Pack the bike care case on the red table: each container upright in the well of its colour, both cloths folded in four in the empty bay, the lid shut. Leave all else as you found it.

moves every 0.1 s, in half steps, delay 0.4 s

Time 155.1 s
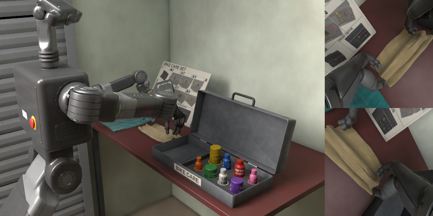C520 R508668638485592464563537569040t515519624i524574626m506574625r490541566l479539560e499607559 L479669682472591468411463474040t515481624i523426625m506425625r490460566l479461559e403629657

R496498494524500480500 L498498490508496470500
R496498496524500480500 L498498490510494468500
R496498496524500478500 L498498488510496468500
R496498496524500478500e510508480 L496498490510496470500
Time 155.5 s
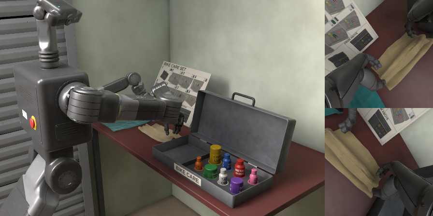C520 R508668638497597477566519572040t515519624i524574626m506574625r490541566l479539560e503608553 L479668681489595472407480470040t515481624i523426625m506425625r490460566l479461559e394635656

R496500496524500478500 L498498490510496470500
R496500496524500478500 L498498490510496468500
R496502496524500480500 L498500490510496470500
R498506498520500482500 L498506490508496474500
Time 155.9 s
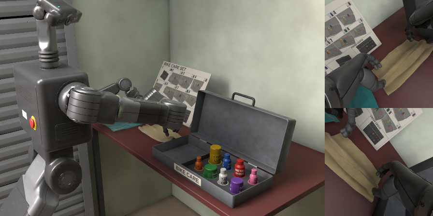C520 R508668639511599493567498574040t515519624i524574626m506574625r490541566l479539560e507611547 L479668679509597478406502467040t515481624i523426625m506425625r490460566l479461559e383642652

R498516498514500486500 L500514492506498482500
R500520498508500492500 L500522496504500490500
R500524498 L500526498
R502520498 L500522498
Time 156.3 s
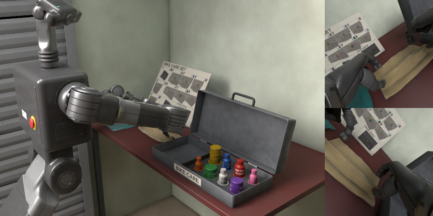C520 R507669639526596510565475571040t515519624i524574626m506574625r490541566l479539560e508614543 L480668678531594486410525465040t515481624i523426625m506425625r490460566l479461559e374648646

R502514498 L502514498
R504506500e498498504 L504506500
R506500504e500494506 L508500502
R512496508e500494506 L514496506
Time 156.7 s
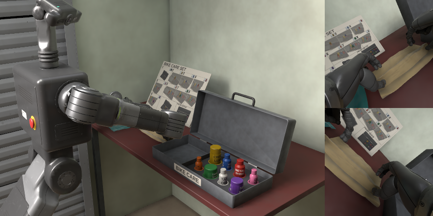C520 R507673639532593517563466569040t515519624i524574626m506574625r490541566l479539560e507619542 L480673678540591489413534465040t515481624i523426625m506425625r490460566l479461559e371652642

R516498510e498496506 L518496510
R520498510 L518496512
R518498510 L518498512
R518498510 L518496510
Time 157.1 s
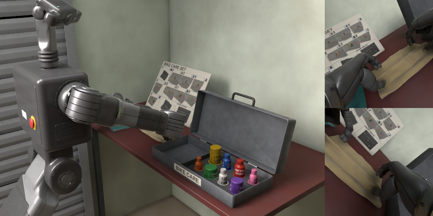C520 R509675640532593517563466569040t515519624i524574626m506574625r490541566l479539560e506619542 L481675678540591489413534465040t515481624i523426625m506425625r490460566l479461559e372652642

R518496512 L518496510
R516496510 L516498510
R514496508 L514496508
R510496506 L510496506
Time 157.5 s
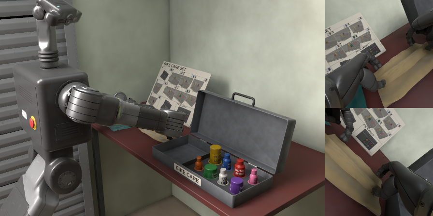C520 R512675642532593516563466570040t515519624i524574626m506574625r490541566l479539560e506618544 L485675681539591489413534465040t515481624i523426625m506425625r490460566l479461559e376651643

R506498502 L506498502
R502498500
L500496498
hold
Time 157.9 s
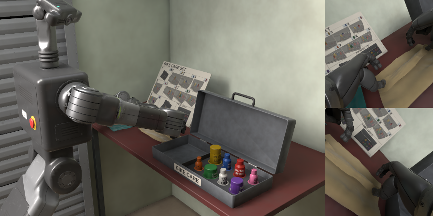C520 R516675645532593516563466570040t515519624i524574626m506574625r490541566l479539560e505618545 L489675684540591489413534465040t515481624i523426625m506425625r490460566l479461559e380649645

hold
R502498502 L502498502
R508500506 L506500506
R514500508502500500500 L512500508
R518498510 L518500510
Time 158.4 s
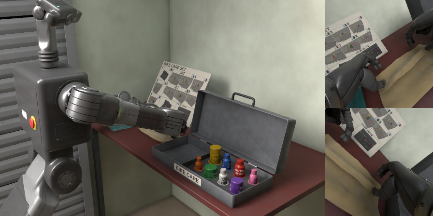C520 R517675646532593517563466569040t515519624i524574626m506574625r490541566l479539560e505618546 L489675684540591489413534465040t515481624i523426625m506425625r490460566l479461559e381649645

R520498512 L520496510
R520498512e494490514 L520496510
R518496512 L520496512
R520496512 L520498512
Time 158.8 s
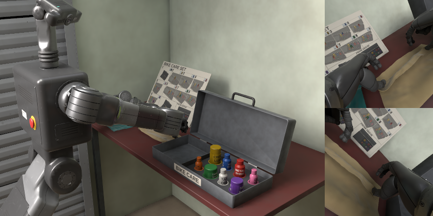C520 R519676648532593517563465569040t515519624i524574626m506574625r490541566l479539560e504618547 L491676686540591489413534465040t515481624i523426625m506425625r490460566l479461559e383649645

R520498512 L518496512
R518496512 L518494512
R516494510 L516492510
R514494508 L514492508
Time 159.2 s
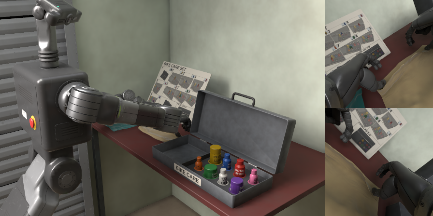C520 R523675651532593517563465569040t515519624i524574626m506574625r490541566l479539560e503617549 L496675689539591489413534465040t515481624i523426625m506425625r490460566l479461559e389646646

R512494506 L510494506
R508494504 L508496504
L504496500
hold
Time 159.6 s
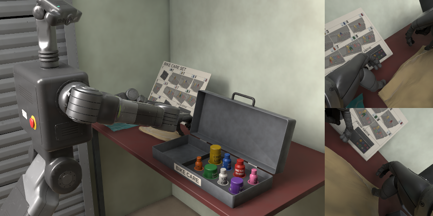C520 R527675654532593517563466569040t515519624i524574626m506574625r490541566l479539560e501616552 L499675692539591489413534465040t515481624i523426625m506425625r490460566l479461559e394644648

hold
hold
R504494502 L498482498502496502500
R510492506 L496466500504490506500
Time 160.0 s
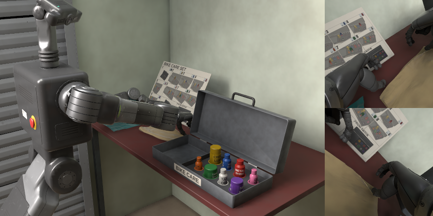C520 R528675655532593517563465569040t515519624i524574626m506574625r490541566l479539560e500616553 L501675693540591489413534465040t515481624i523426625m506425625r490460566l479461559e396643648

R510482512500498502500 L494448500506484512500
R510474512498496502500 L492436502506480518500
R504466510498494502500 L488430504506474520500
R498466504498492502500 L484434504506470522500
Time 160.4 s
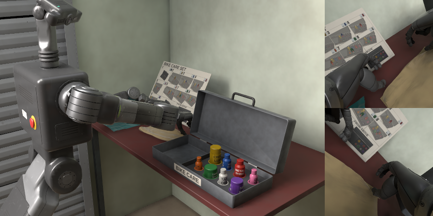C520 R529674656532593517563465569040t515519624i524574626m506574625r490541566l479539560e500616553 L501672693539592491413533464040t515481624i523426625m506425625r490460566l479461559e396643648

R496468502500492502500 L482446502504472520500
R498472502500492504500 L484454500502476516500
R498478500 L486470500502484512500
R500484498500496502500e508484502 L492478500502490510500
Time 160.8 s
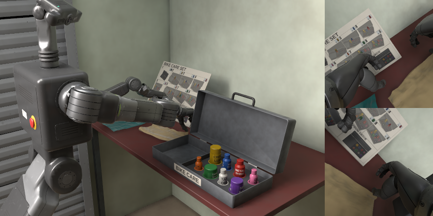C520 R531670658530594517562467571040t515519624i524574626m506574625r490541566l479539560e500613555 L498662695529596499416525453040t515481624i523426625m506425625r490460566l479461559e396640650

R498490498e504488502 L494490498500494506500
R500494498
hold
L500496498
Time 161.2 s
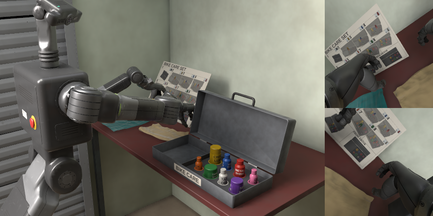C520 R530664659527595518559469575040t515519624i524574626m506574625r490541566l479539560e502610554 L494652696516599505423516438040t515481624i523426625m506425625r490460566l479461559e399637652

hold
hold
R500498496
R502496492 B500500501
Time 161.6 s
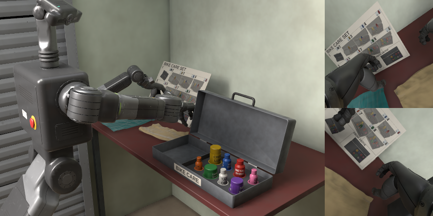C520 R530664659527595518558469575040t515519624i524574626m506574625r490541566l479539560e503608554 L494652696515599505424515437040t515481624i523426625m506425625r490460566l479461559e400636652

R506496488500502500500 B500501503
R512496482 B501502506
R516498478500504500500 B501503509
R520500472 B501504511
R522498466500506500500 B500504513
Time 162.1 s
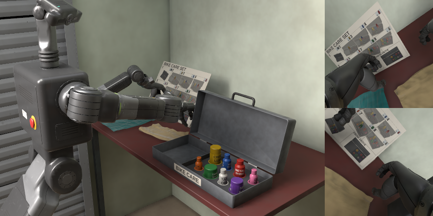C520 R530664659527595518558469575040t515519624i524574626m506574625r490541566l479539560e503608554 L494651696515599505424515437040t515481624i523426625m506425625r490460566l479461559e400636652

R526496460500506500500 B500505515
R530496456500506500500 B501505516
R534498452500508500500e524496466 B501506518
R538500452500508500500e526492464 B501507520
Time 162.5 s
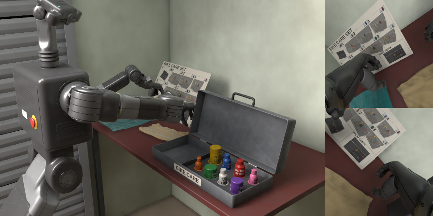C520 R530664659527595518558469575040t515519624i524574626m506574625r490541566l479539560e505609554 L491652698514599506425515435040t515481624i523426625m506425625r490460566l479461559e396636653

R540498446500510500500 B501507521
R538496444500510500500 B501507521
R542496442500510500500 B501507523
R544498442500510500500 B502508523
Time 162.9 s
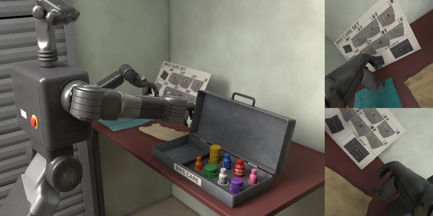C520 R530664659527595518558469575040t515519624i524574626m506574625r490541566l479539560e509609553 L481651705514599507429515431040t515481624i523426625m506425625r490460566l479461559e390636655

R542498442500508500500 B502508523
R542500440498508500500e524492454 B501508523
R540498442498510500500e522490456 B501507523
R540496444500510500500e520494456 B501507523
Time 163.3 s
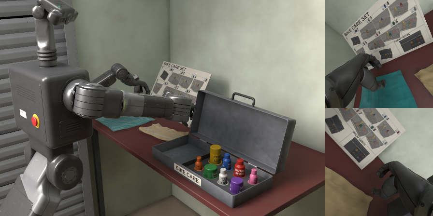C520 R530664659527595518558469575040t515519624i524574626m506574625r490541566l479539560e513608554 L468651713514599507433515427040t515481624i523426625m506425625r490460566l479461559e381637657

R540498444500510500500e520496454 L500498496 B501507522
R538500448500508500500 B501507520
R536498452500508500500 B501506519
R534498456500508500500 B501506518
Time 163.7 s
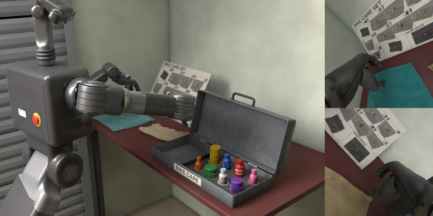C520 R530663659527595518558469575040t515519624i524574626m506574625r490541566l479539560e516607555 L455651720513599508439515422040t515481624i523426625m506425625r490460566l479461559e372636658

R528498460500506500500 B501505516
R526498464500506500500 B501505514
R522496470 B501504512
R518498476500504500500 B500503510
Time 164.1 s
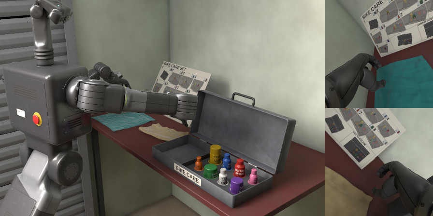C520 R530664659527595518558469575040t515519624i524574626m506574625r490541566l479539560e518607555 L444652724513599509443515419040t515481624i523426625m506425625r490460566l479461559e363637658

R512498480 B500502508
R508498486500502500500e504492494 B500502505
R504498492
hold
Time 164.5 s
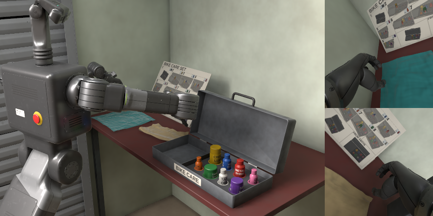C520 R530664659527595518558469575040t515519624i524574626m506574625r490541566l479539560e519607556 L434651728512599510447515416040t515481624i523426625m506425625r490460566l479461559e357637658

R500498498
hold
hold
hold
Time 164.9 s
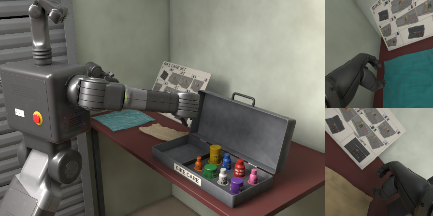C520 R530664659527595518558469575040t515519624i524574626m506574625r490541566l479539560e520606556 L430651729512599510449515415040t515481624i523426625m506425625r490460566l479461559e355637658

R492496500498492502500t500497500i500503500m500503500
R482494502496484506500
R474492506494474508500
R466494508494468510500
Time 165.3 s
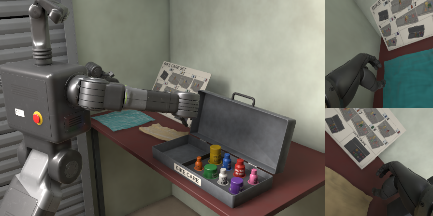C520 R530664659527595518558469575040t515519624i524574626m506574625r490541566l479539560e520606556 L430652729512599510449515415040t515481624i523426625m506425625r490460566l479461559e355637658

R466494508492464510500
R466494506490464508500
R468496504490464508500
R468496504492464506500e502470512
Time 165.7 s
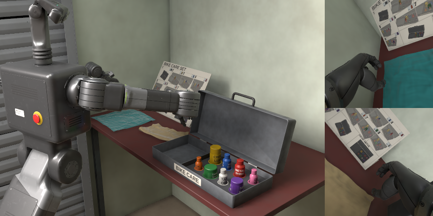C520 R527663659522596518550473582045t515517624i524577626m506577625r490541566l479539560e520604555 L430651729512599510449515415040t515481624i523426625m506425625r490460566l479461559e355637658

R470496504492464504500
R470498502490464502500
R472500502490464502500
R472500502490464500500
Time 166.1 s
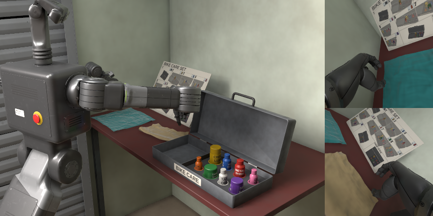C520 R519663661511598515528482594046t515517624i524577626m506577625r490541566l479539560e521600555 L430651729512599510449515415040t515481624i523426625m506425625r490460566l479461559e355637658

R474500500490464500500
R474502500490462500500
R476506500492462498500
R476506498494464498500
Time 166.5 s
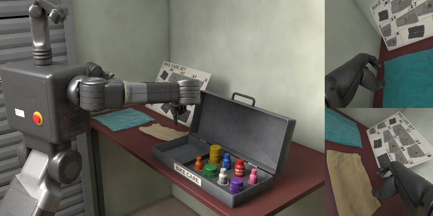C520 R513663662505599511503489599046t515517624i524577626m506577625r490541566l479539560e521594558 L430651729512599510449515415040t515481624i523426625m506425625r490460566l479461559e355637658

R474508498494464498500
R476508498496462498500
R478512496498462498500e488520518
R480516494500462500500e488520518
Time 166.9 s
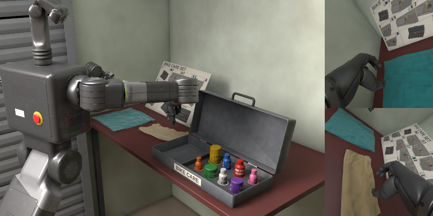C520 R508664662504600505476496597046t515517624i524577626m506577625r490541566l479539560e519595562 L430651730512599510449515415040t515481624i523426625m506425625r490460566l479461559e355637658

R484522494500468500500
R486528496500472500500
R492522498500480500500
R494518496500486500500
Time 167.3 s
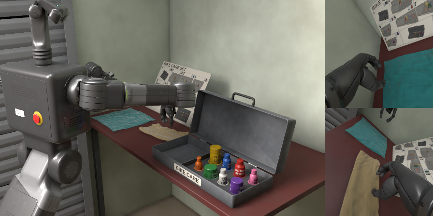C520 R503667662504600503450500587046t515517624i524577626m506577625r490541566l479539560e517599565 L430651730512599510449515415040t515481624i523426625m506425625r490460566l479461559e355637658

R496508496
R498502496500496498500
R498498498
R500498500500500500500
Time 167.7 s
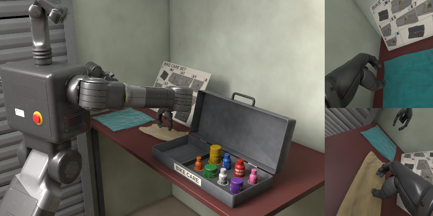C520 R500672661503600503434499575046t515517624i524577626m506577625r490541566l479539560e515604569 L430652730512599510449515415040t515481624i523426625m506425625r490460566l479461559e355637658

hold
R498498498
hold
R498500498
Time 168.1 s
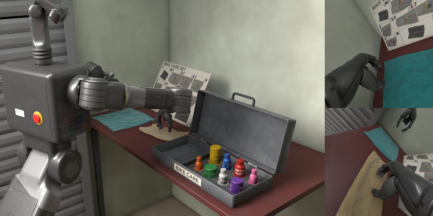C520 R500673661504600504431500572046t515517624i524577626m506577625r490541566l479539560e514605569 L430651729512599510449515415040t515481624i523426625m506425625r490460566l479461559e355637658

R498510498
R498520498
R498520500
R500514500
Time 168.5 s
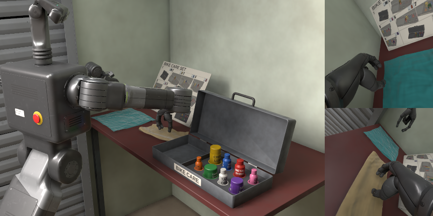C520 R500674661503600504431500572046t515517624i524577626m506577625r490541566l479539560e514606569 L430652730512599510449515415040t515481624i523426625m506425625r490460566l479461559e355637658

R500508498
R498504498
hold
R500502498
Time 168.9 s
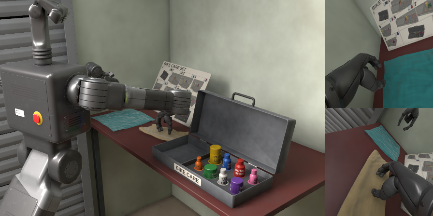C520 R500677661503600503431500572046t515517624i524577626m506577625r490541566l479539560e513608570 L430652730512599510449515415040t515481624i523426625m506425625r490460566l479461559e355637658

hold
hold
Rt500506500i500495500m500495500
hold
Ri500494500m500495500
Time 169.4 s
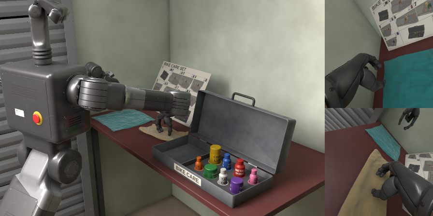C520 R500678661503600504431499572046t515516624i524577625m506577625r490541566l479539560e513609570 L430652729512599510449515415040t515481624i523426625m506425625r490460566l479461559e355637658

Rt500504500i500494500m500495500
Rt500504500i500494500m500495500
R500502496i500494500m500495500
Rt500504500i500493499m500495500
Rt500504500i500493499m500495500
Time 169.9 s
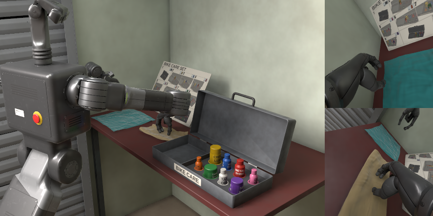C520 R500678661503600504431499572037t515521624i524574626m506572625r490541566l479539560e513609570 L430652730512599510449515415040t515481624i523426625m506425625r490460566l479461559e355637658

Rt500504500i500494500m500495500
Rt500505500i500495500m500495500
Rt500505500i500495500m500495500
Rt500505500i499494500m500495500
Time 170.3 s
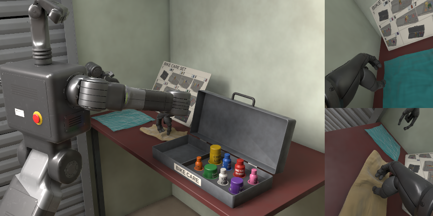C520 R500678661503600504431499572028t515524624i524568626m506566625r490541566l479539560e513609570 L430652730512599510449515415040t515481624i523426625m506425625r490460566l479461559e355637658

Rt500506500i499494500m500495500
Rt500506500i500493500m500495500
Rt500506500i500493500m500494500
Rt500507499i500492499m500494499
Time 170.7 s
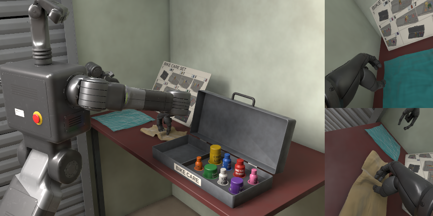C520 R500678661503600504431499572017t515528625i524561626m506559625r490541566l479539560e513608570 L430651729512599510449515415040t515481624i523426625m506425625r490460566l479461559e355637658

Rt501508499i499495498m500494499
Rt501504499
Rt503515495i498491497m499494497r500500499l500501499
Rt504528489i496485495m498488493r500500497l501500497
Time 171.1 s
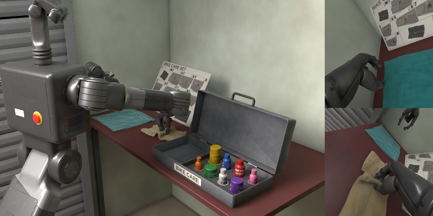C520 R500678661503600504431499572007t514532625i524556627m507553626r490541566l479539560e513608570 L430652730512599510449515415040t515481624i523426625m506425625r490460566l479461559e355637658

Rt506537482i495481492m498484490l501500497
Rm499483490r500500497l501500497
Rr500500497l501500497
Rm499483490r500500497
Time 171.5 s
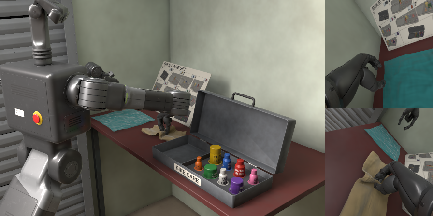C520 R500678661503600504431499572001t514535625i524551625m507551626r490541565l479539559e513608570 L430652730512599510449515415040t515481624i523426625m506425625r490460566l479461559e355637658

Ri496482491r500500497l500500498
Rt507538481r500500497l500500498
Rl500501498
R500500496m498482489r500501498l500501498
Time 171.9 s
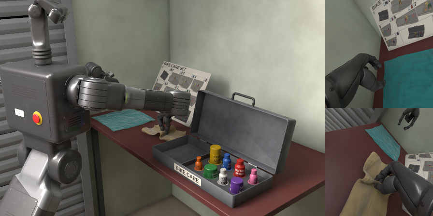C520 R500678661503600504431499572000t513535625i522550625m505551625r490540562l479539556e513608570 L430651729512599510449515415040t515481624i523426625m506425625r490460566l479461559e355637658

R500494496
R500484496r499501499l500501499
R500472496500500498500r499501499
R498464496l500501499
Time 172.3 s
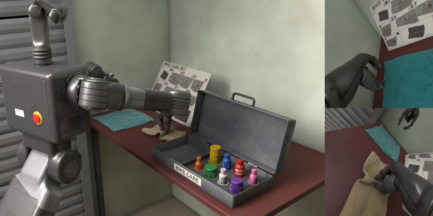C520 R500678661503600504431499572000t514535625i524549625m507551626r491540558l479539553e513608570 L430652730512599510449515415040t515481624i523426625m506425625r490460566l479461559e355637658

R496462494r500501499l500501499
R496466496r500501499e506478498
R498470496
R498476496
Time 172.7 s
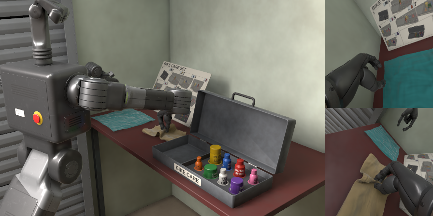C520 R500674661504600504431500572000t514535625i524549625m506551626r490542557l479541552e514607569 L430652730512599510449515415040t515481624i523426625m506425625r490460566l479461559e355637658

R496482496r500501500
R496488498
hold
R500496498
